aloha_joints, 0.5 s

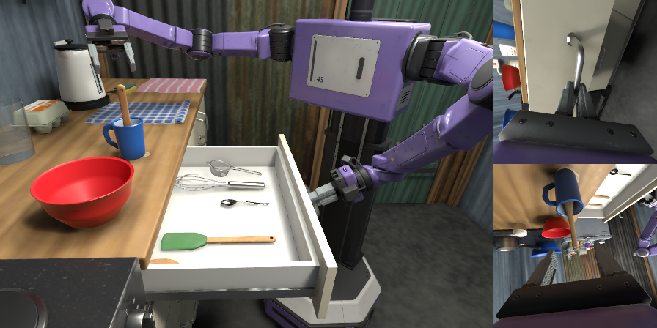R joints 80 62 123 64 95 104 83, 608 -364 362, 29 79 -55, -94 34 0, 70. L joints 98 30 16 136 -66 78 19, 335 83 36, 62 -62 -47, -33 34 -88, 11. Torso joints 734. Camera 951 390 495, -66 -59 -47, -68 74 2
[1.709, 0.526, 0.282, 2.379, -1.146, 1.364, 0.339, 0.12, 1.389, 1.074, 2.147, 1.115, 1.654, 1.811, 1.454, 0.75, 0.734]

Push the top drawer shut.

[1.717, 0.439, 0.391, 2.300, -0.984, 1.286, 0.391, 0.01, 1.394, 1.063, 2.141, 1.089, 1.648, 1.823, 1.436, 0.75, 0.734]
